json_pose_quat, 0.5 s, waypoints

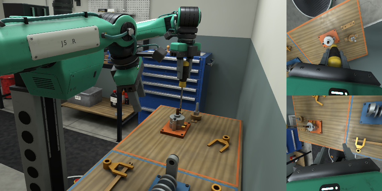R 448 -232 193, 16 39 -91, 11 -92 -38, 52. L 539 41 215, 2 -1 -100, 66 75 0, 29. Base. Camera 615 -777 398, -26 91 -32, 96 29 4
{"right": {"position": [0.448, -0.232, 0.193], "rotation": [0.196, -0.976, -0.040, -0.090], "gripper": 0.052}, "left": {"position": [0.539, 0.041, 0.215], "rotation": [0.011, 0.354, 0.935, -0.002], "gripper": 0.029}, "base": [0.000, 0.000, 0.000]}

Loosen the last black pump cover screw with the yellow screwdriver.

{"left": {"position": [0.538, 0.041, 0.215], "rotation": [0.012, 0.825, 0.565, -0.006], "gripper": 0.000}}
